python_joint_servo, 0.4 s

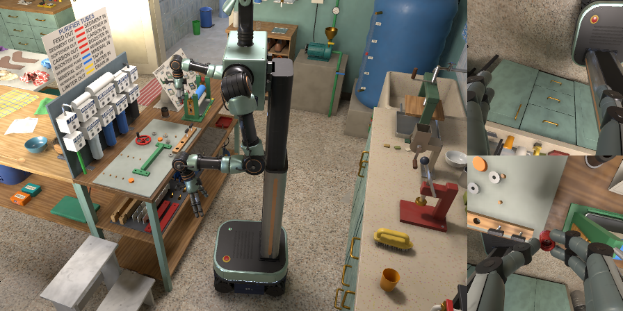R joints 10 34 97 34 -106 88, 455 -415 201, -1 -1 -100, 10 -100 1, 11, tips 0 -14 145, 12 14 147, -12 14 146. L joints -20 9 109 -1 -111 90, 223 313 77, -36 17 -92, -5 -99 -16, 126, tips 0 75 145, 12 -74 147, -12 -74 147. Torso joints 934. Base. Camera -26 1473 1293, 7 -78 -62, -100 -8 -1
right.servo_j([0.171, 0.592, 1.687, 0.597, -1.850, 1.539])
right.gripper.move(0.011)
right.move_thumb(0.000, -0.014, 0.145)
right.move_index(0.012, 0.014, 0.147)
right.move_middle(-0.012, 0.014, 0.146)
left.servo_j([-0.344, 0.151, 1.908, -0.018, -1.938, 1.569])
left.gripper.move(0.126)
left.move_thumb(0.000, 0.075, 0.145)
left.move_index(0.012, -0.074, 0.147)
left.move_middle(-0.012, -0.074, 0.147)
torso.move(0.934)
base.move(0.000, 0.000, 0.000)

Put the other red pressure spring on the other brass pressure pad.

right.servo_j([0.049, 0.958, 1.724, 0.968, -1.714, 1.804])
right.gripper.move(0.000)
right.move_thumb(0.000, -0.009, 0.143)
right.move_index(0.012, 0.009, 0.145)
right.move_middle(-0.012, 0.010, 0.145)
left.servo_j([-0.344, 0.150, 1.908, -0.018, -1.939, 1.569])
